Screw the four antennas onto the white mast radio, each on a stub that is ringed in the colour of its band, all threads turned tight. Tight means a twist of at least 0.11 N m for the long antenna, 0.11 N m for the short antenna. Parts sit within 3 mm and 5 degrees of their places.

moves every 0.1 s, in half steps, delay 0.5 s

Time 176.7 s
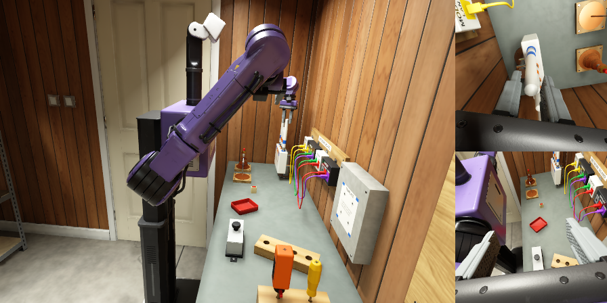C518 R518521421505549587600500494094e462558367 L586573615500600500409500542029e502519617

L500500500500548500500
L500500500500592500500e500528519
L500500500500626500500
L498500501500640500500
L500500500499644498500e502536518
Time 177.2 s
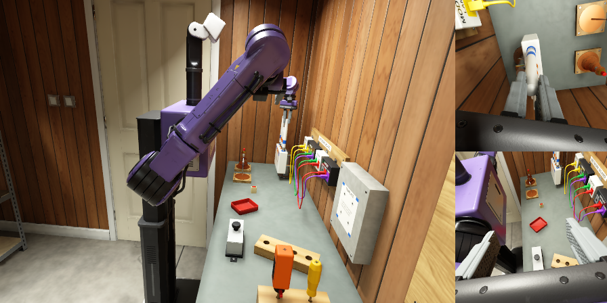C518 R518521421505549587600500494094e462558367 L586573615500600500408500540017e502519617

L500500500499644498500
L500500500499644498500
L500500500499644498500e503530514
L500500500499644498500
L500500500499644498500
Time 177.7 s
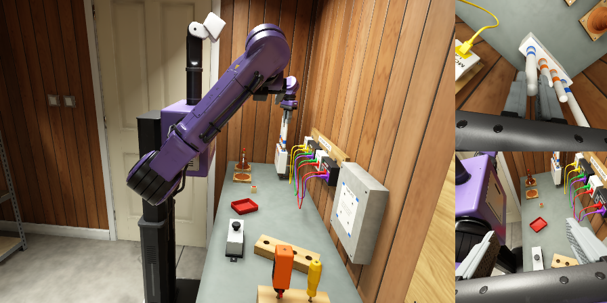C518 R518521421505549587600500494094e461558367 L586573615500600500449500586017e502524619

L500500500499644498500e503528509
L500500500499644498500
L500500500500644500500
L500500500500644500500
L500500500499644498500
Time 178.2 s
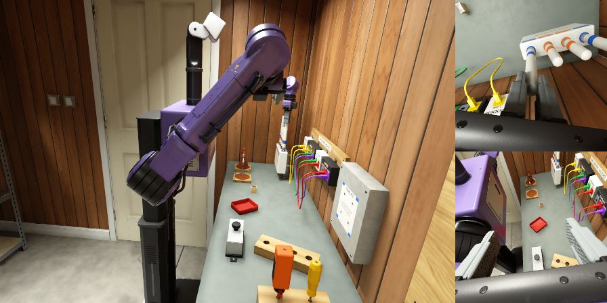C518 R518521421505549587600500494094e462558367 L586573615500600500549500587017e503530622

L500500500499644498500e504524507
L500500500500644500500
L500500500500644500500
L498500501500644500500
L498500501500644500500
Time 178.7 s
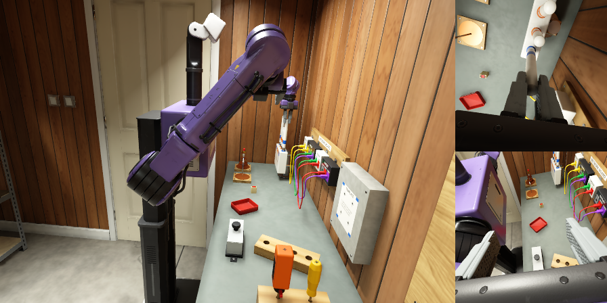C518 R518521421505549587600500494094e462558367 L586573615500600500600500491017e504535624

L498500501500644500500e505522502
L498500501500644500500
L498500501500644500500
L498500501500636500500
L498500501500598500500
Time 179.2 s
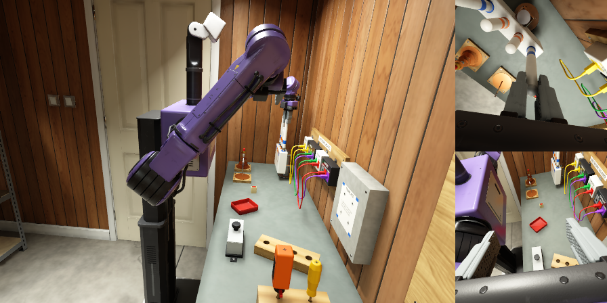C518 R518521421505549587600500494094e462558367 L586573615500600500542500409017e505539624

hold
L498500501500518500500
hold
hold
hold
